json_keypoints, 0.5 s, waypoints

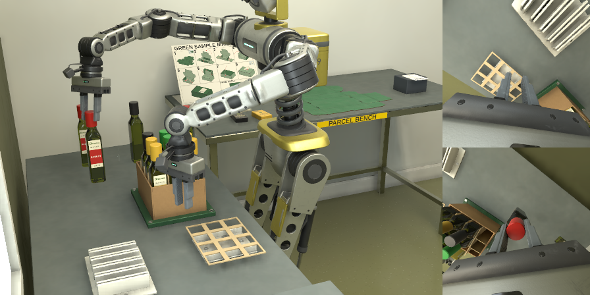R 607 -67 1029, 14 16 -98, 76 -65 0, 33. L 438 391 922, 0 0 -100, 52 -85 0, 22. Base. Camera 714 1587 1522, -28 -89 -35, -95 31 -3
{"right": {"points": [590.2, -86.0, 1146.5, 586.5, -49.7, 1029.1, 626.6, -84.4, 1029.1]}, "left": {"points": [437.4, 390.9, 1041.7, 448.5, 373.1, 921.6, 426.5, 409.0, 921.7]}, "base": [0.0, 0.0, 0.000]}

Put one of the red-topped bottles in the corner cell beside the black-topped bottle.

{"right": {"points": [481.1, -42.1, 1253.2, 481.4, -9.0, 1135.9, 513.6, -36.9, 1135.8]}, "left": {"points": [437.0, 390.6, 1042.0, 448.2, 372.8, 922.0, 426.2, 408.8, 922.0]}}
